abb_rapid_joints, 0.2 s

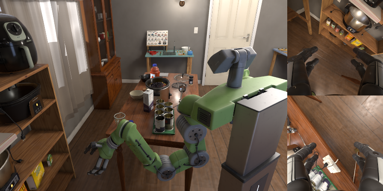R joints 56 34 49 38 156 133 -100, 504 -638 161, 46 4 -89, -88 -9 -46, 98, tips 19 -57 147, 18 57 147, -18 57 147, -18 -57 147. L joints 69 -13 71 95 136 138 -118, 282 625 239, 38 60 -70, 92 -17 35, 91, tips 18 54 146, 18 -53 147, -18 -54 147, -18 54 146. Torso joints 558. Base. Camera -457 764 905, 78 -46 -42, -52 -85 -3
T_ROB_R: MoveAbsJ [55.8,34.2,48.7,37.9,156.1,132.8,-100.3], vmax, fine, tool0;
T_ROB_R: g_MoveTo 98.0;
T_ROB_R: Set_thumb [18.8,-56.7,146.7];
T_ROB_R: Set_index [18.4,57.3,146.8];
T_ROB_R: Set_middle [-18.4,56.9,146.7];
T_ROB_R: Set_ring [-18.4,-57.1,146.9];
T_ROB_L: MoveAbsJ [69.0,-13.1,70.9,94.9,135.9,137.7,-118.1], vmax, fine, tool0;
T_ROB_L: g_MoveTo 90.6;
T_ROB_L: Set_thumb [18.1,53.7,146.4];
T_ROB_L: Set_index [18.4,-52.9,146.6];
T_ROB_L: Set_middle [-18.4,-53.8,146.5];
T_ROB_L: Set_ring [-18.4,53.5,146.3];
Set_torso [557.8];
Set_base [0.0,0.0,0.0];

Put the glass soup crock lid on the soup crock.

T_ROB_R: MoveAbsJ [55.8,34.2,48.6,37.9,156.2,132.8,-100.3], vmax, fine, tool0;
T_ROB_R: g_MoveTo 97.9;
T_ROB_R: Set_index [18.4,57.2,146.8];
T_ROB_R: Set_middle [-18.4,57.2,147.0];
T_ROB_R: Set_ring [-18.4,-57.4,146.9];
T_ROB_L: MoveAbsJ [68.9,-13.1,70.9,94.8,135.8,137.6,-118.1], vmax, fine, tool0;
Set_base [-14.7,-58.6,2.6];
